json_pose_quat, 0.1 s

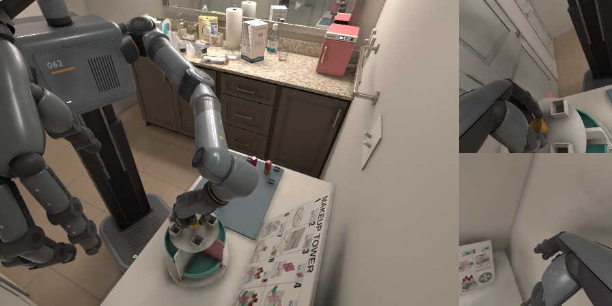R 702 -169 578, -3 23 -97, 86 -49 -14, 96, tips 17 -13 122, 29 106 123, 6 107 125, -18 107 121. L 605 9 210, -1 -1 -100, 69 72 -1, 22, tips 15 -26 124, 25 -64 124, 6 -64 124, -14 -43 56. Camera 910 -172 769, -52 52 -68, 69 72 3
{"right": {"position": [0.702, -0.169, 0.578], "rotation": [0.108, -0.862, -0.493, -0.047], "gripper": 0.096, "thumb": [0.017, -0.013, 0.122], "index": [0.029, 0.106, 0.123], "middle": [0.006, 0.107, 0.125], "ring": [-0.018, 0.107, 0.121]}, "left": {"position": [0.605, 0.009, 0.210], "rotation": [0.001, -0.373, -0.928, 0.006], "gripper": 0.022, "thumb": [0.015, -0.026, 0.124], "index": [0.025, -0.064, 0.124], "middle": [0.006, -0.064, 0.124], "ring": [-0.014, -0.043, 0.056]}}

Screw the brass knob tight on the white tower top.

{"left": {"position": [0.606, 0.009, 0.213], "rotation": [0.001, -0.371, -0.929, 0.004], "gripper": 0.025, "thumb": [0.016, -0.025, 0.124], "index": [0.025, -0.067, 0.124], "middle": [0.006, -0.067, 0.124], "ring": [-0.013, -0.043, 0.056]}}
